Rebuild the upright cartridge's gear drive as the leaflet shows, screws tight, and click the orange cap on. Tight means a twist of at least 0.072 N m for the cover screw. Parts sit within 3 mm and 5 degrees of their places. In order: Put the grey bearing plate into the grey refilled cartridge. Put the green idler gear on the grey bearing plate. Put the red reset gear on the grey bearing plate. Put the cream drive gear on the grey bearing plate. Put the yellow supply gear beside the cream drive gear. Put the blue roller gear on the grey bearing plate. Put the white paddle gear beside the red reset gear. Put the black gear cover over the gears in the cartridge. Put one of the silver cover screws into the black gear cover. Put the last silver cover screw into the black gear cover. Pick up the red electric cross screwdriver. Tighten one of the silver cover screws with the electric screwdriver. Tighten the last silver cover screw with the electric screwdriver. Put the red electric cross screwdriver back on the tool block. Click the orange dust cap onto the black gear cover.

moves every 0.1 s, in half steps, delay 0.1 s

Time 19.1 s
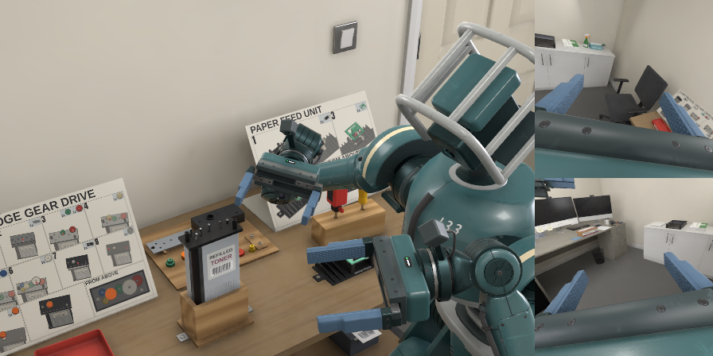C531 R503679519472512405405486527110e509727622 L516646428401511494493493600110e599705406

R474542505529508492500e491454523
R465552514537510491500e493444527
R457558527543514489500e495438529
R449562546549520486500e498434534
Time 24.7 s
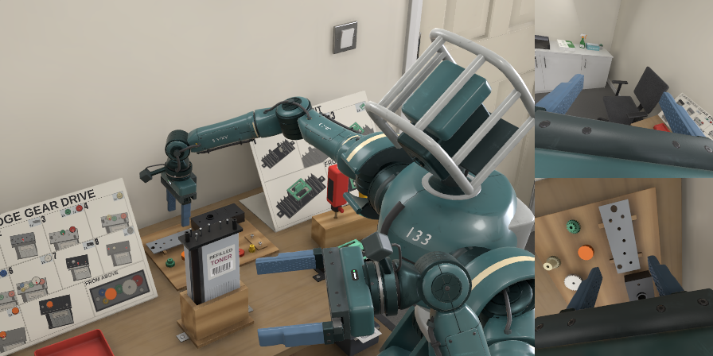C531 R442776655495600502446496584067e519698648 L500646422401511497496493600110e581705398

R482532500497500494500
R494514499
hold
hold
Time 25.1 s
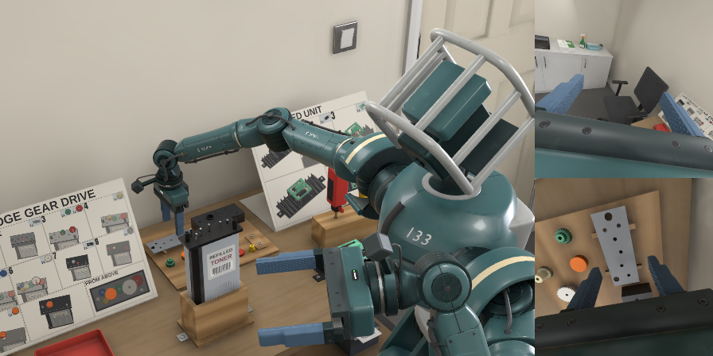C531 R440782655500600500446500584067e508701640 L500646422401511497496493600110e581705398

hold
R500506498
R500514498
R502526496
R503532494500502500500
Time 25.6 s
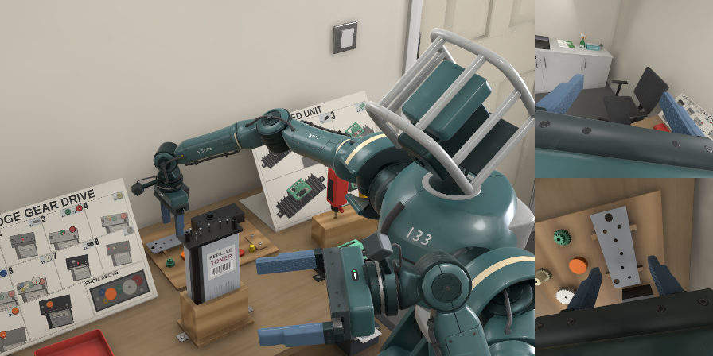C531 R440784655500600500446500584067e508701640 L500646422401511497496493600110e581705398

R503534494
R501530494
R500520496
R500512500
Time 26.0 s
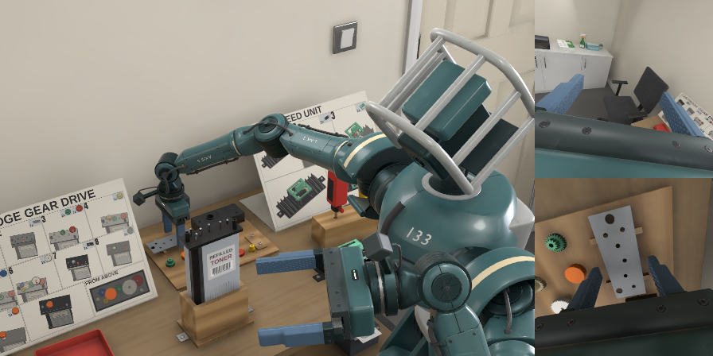C531 R440791654500600500446500584067e507705638 L500646422401511497496493600110e581705398

hold
hold
hold
R500500498500500500468
hold
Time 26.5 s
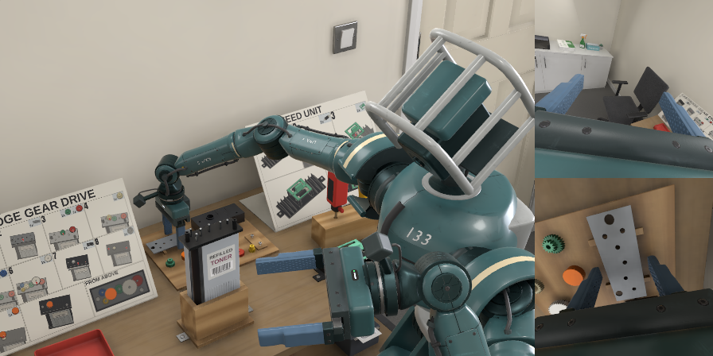C531 R440792654500600500446500584067e506705638 L500646422401511497496493600110e581705398

R500500500
hold
hold
hold
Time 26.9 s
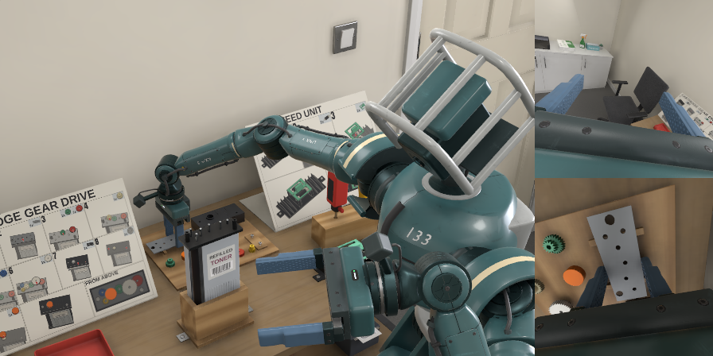C531 R440792654500600500446500584049e506705638 L500646422401511497496493600110e581705398

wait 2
R502490498
R502476496502500502500
R506452487507500509500
R513430474510500517500
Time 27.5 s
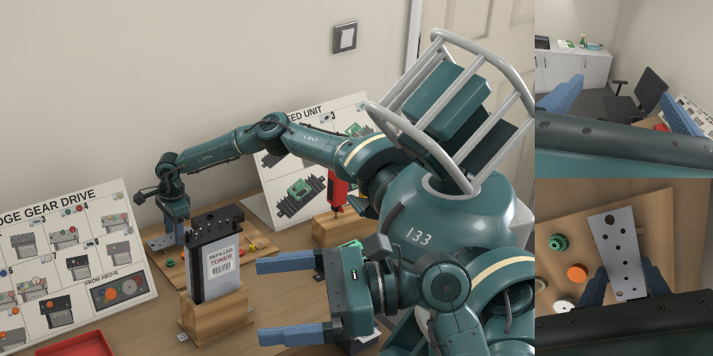C531 R441787653497600502446497584049e510701642 L500646422401511497496493600110e581705398

R519418457513500523500
R524414447515500526500
R527416438518500528500
R528418436516500528500
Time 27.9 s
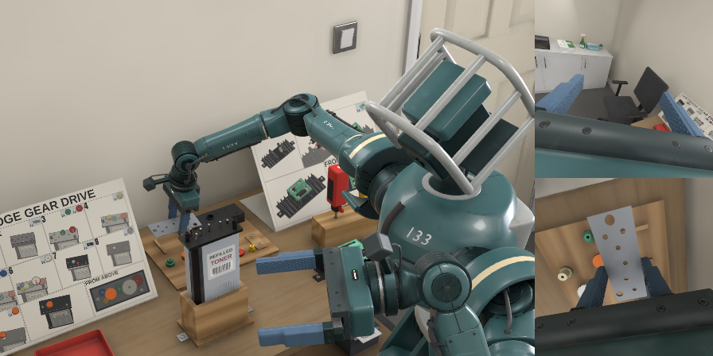C531 R445771644481598512448480583049e523697651 L500646422401511497496493600110e581705398

R530422432511500527500
R532424430509500525500
R533424427507498521500
R533426427506498515500
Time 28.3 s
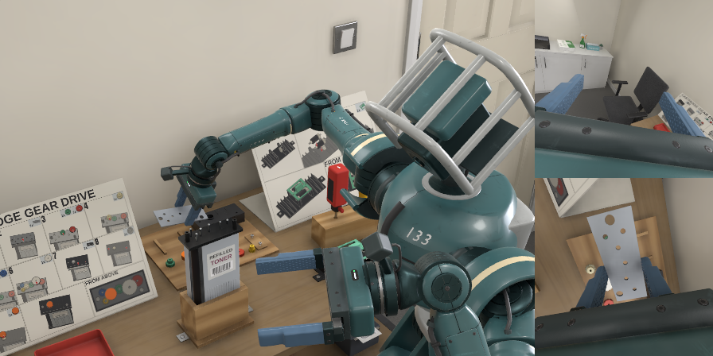C531 R451754630463590520454463581049e535696656 L500646422401511497496493600110e581705398

R535430427501500510500
R537432425499500506500
R541434420496498500500
R543436420495498495500
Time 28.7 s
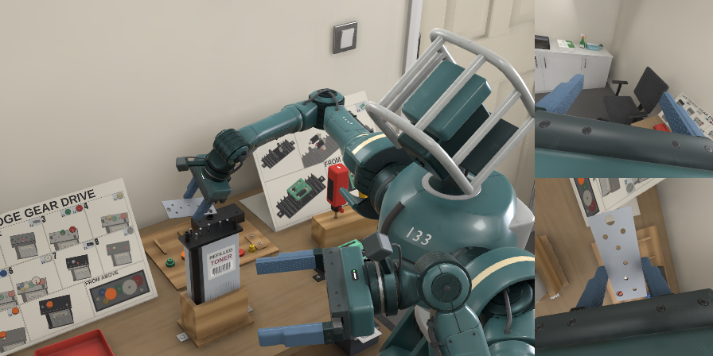C531 R460737612455587521457459580049e536695656 L500646422401511497496493600110e581705398

R544438418493498489500
R546440416492498485500
R548444414491498479500
R550448413493500475500e426464459
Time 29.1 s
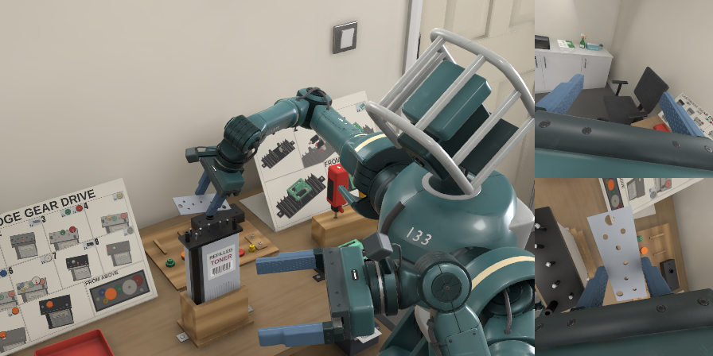C531 R468726598461591516454466582049e528693653 L500646422401511497496493600110e581705398

R552454411494500470500e421454447
R553462409496498468500
R552486413498498468500
R547508424500498470500
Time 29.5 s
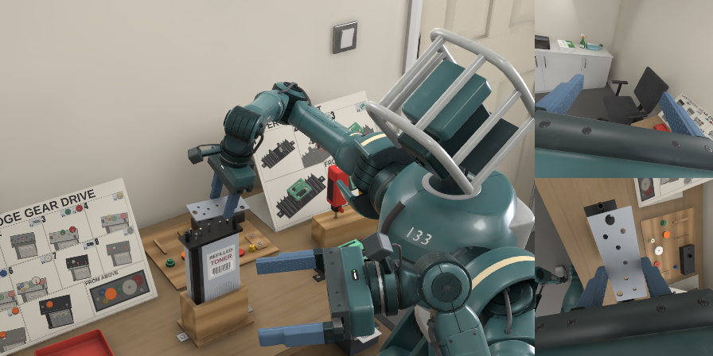C531 R480717577482598513448479583049e509684640 L500646422401511496496493600110e581705398

R534522448501500478500
R518526470502500486500
R509518489
hold
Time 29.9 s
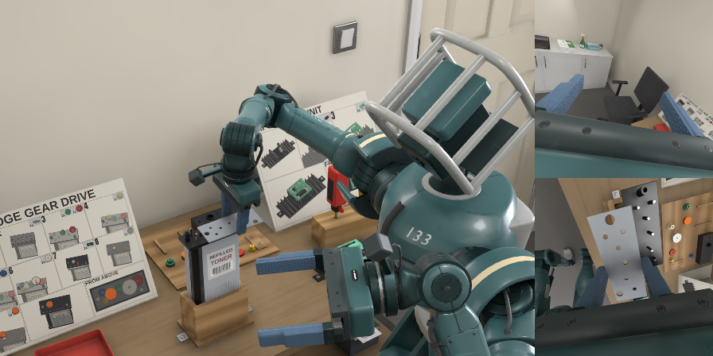C531 R485721570493599515446484582049e503683634 L500646422401511497496493600110e581705398

R500500500
hold
R496500500
R483502510506500503500
R468504520515500508500e498488496
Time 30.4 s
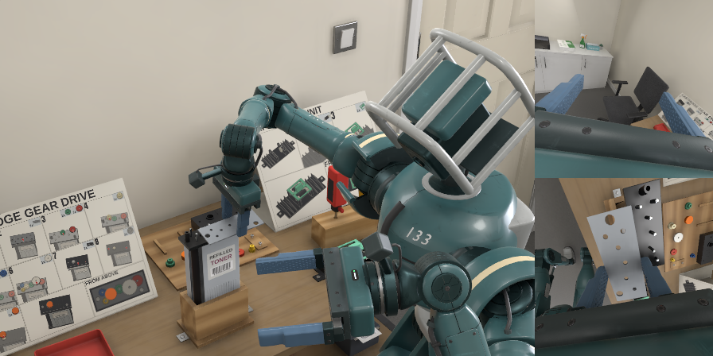C531 R484722570493599515445484582049e503683634 L500646422401511497496493600110e581705398

R459506527517500510500e499482494
R459506527515500508500e502482496
R466506522511500505500e502490500
R476506515e504492502
